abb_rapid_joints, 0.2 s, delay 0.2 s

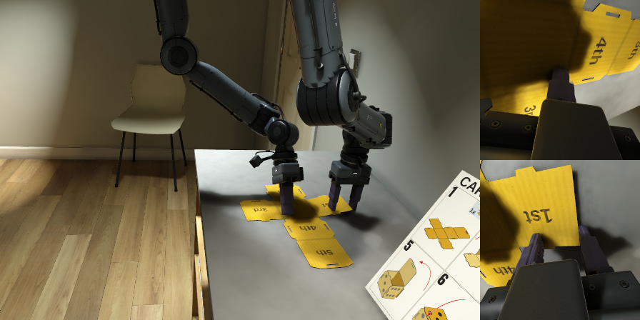R joints 4 15 -22 73 -47 -66 -2, 366 -189 27, -4 2 -100, 92 -38 -4, 51. L joints -1 -6 -35 60 -39 -50 45, 223 -126 16, -20 -46 -86, -34 -80 50, 0. Torso joints 767. Base. Camera -454 -817 551, 55 74 -39, 82 -57 7
T_ROB_R: MoveAbsJ [4.1,15.1,-21.8,73.3,-46.8,-66.1,-2.3], vmax, fine, tool0;
T_ROB_R: g_MoveTo 50.8;
T_ROB_L: MoveAbsJ [-0.8,-6.3,-34.6,60.0,-38.9,-49.7,44.5], vmax, fine, tool0;
T_ROB_L: g_MoveTo 0.0;
Set_torso [767.1];
Set_base [0.0,0.0,0.0];

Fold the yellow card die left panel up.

T_ROB_R: MoveAbsJ [-0.4,12.4,-14.7,82.3,-56.4,-73.7,2.3], vmax, fine, tool0;
T_ROB_R: g_MoveTo 50.3;
T_ROB_L: MoveAbsJ [-0.7,-6.3,-34.8,59.7,-38.3,-49.4,44.3], vmax, fine, tool0;
T_ROB_L: g_MoveTo 0.2;
